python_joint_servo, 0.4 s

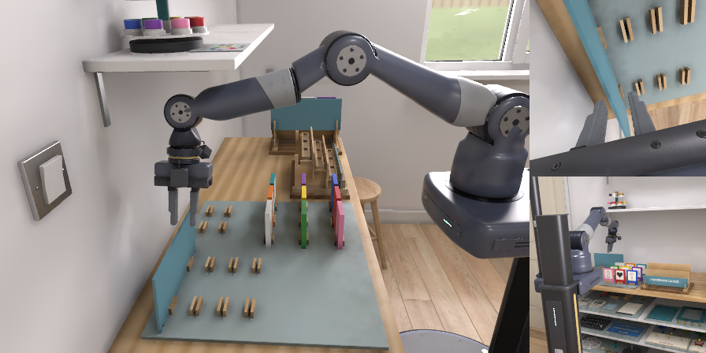R joints -2 74 27 15 74 -85, 743 73 164, 7 25 -97, -99 12 -4, 30. Torso joints 591. Base. Camera 595 812 581, -3 -91 -40, -100 5 -2
arm.servo_j([-0.026, 1.287, 0.480, 0.256, 1.299, -1.486])
arm.gripper.move(0.030)
torso.move(0.591)
base.move(0.000, 0.000, 0.000)

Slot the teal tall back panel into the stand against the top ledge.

arm.servo_j([-0.052, 1.368, 0.318, 0.260, 1.364, -1.444])
